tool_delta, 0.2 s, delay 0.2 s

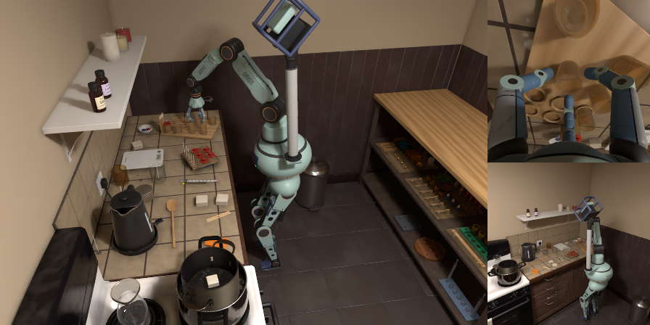R -300 1057 1987, 0 100 1, -25 1 -97, 56, tips 0 -36 146, 31 18 146, -31 18 146. Base. Camera 2034, -1 57 82, 100 2 0

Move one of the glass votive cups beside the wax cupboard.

R500500508500500500501t500500500i500500500m500500500 B500500500
